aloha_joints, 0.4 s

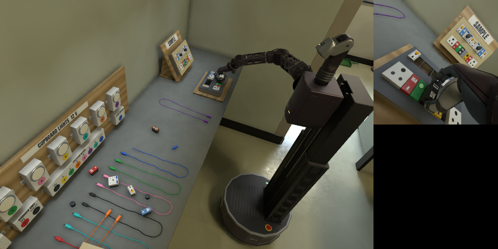R joints 47 77 -67 78 74 -33 16, 489 -494 84, 0 -1 -100, 99 -16 0, 40, tips 12 13 105, 21 65 106, 5 65 105, -8 36 47, -18 35 43. Torso joints 742. Base. Camera 501 1007 1026, 9 -71 -70, -97 -22 10
[0.820, 1.347, -1.169, 1.364, 1.283, -0.578, 0.287, 0.49, 0.012, 0.013, 0.105, 0.021, 0.065, 0.106, 0.005, 0.065, 0.105, -0.008, 0.036, 0.047, -0.018, 0.035, 0.043, 0.742, 0.000, 0.000, 0.000]

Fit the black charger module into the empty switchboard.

[0.796, 1.325, -1.177, 1.338, 1.270, -0.544, 0.294, 0.30, 0.013, 0.025, 0.102, 0.020, 0.059, 0.105, 0.005, 0.059, 0.104, -0.009, 0.035, 0.047, -0.018, 0.034, 0.043, 0.742, 0.000, 0.000, 0.000]
